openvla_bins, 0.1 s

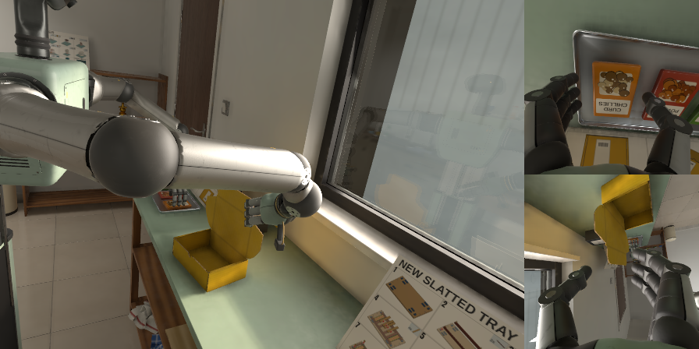R 8 109 846, -31 27 91, -95 -7 -30, 60, tips 0 -39 145, 23 38 147, 0 38 147, -23 38 147. L -405 108 1486, -15 94 31, -54 -34 77, 94, tips 0 56 145, 23 -55 147, 0 -55 147, -23 -54 146. Base. Camera 669, 15 -94 -31

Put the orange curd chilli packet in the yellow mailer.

128 128 128 128 128 128 122 128 128 128 128 128 128 128 128 128 128 128 128 128 128 128 128 128 128 190 128 128 128 128 128 128 128 128 128 128 128 128 128 128 128
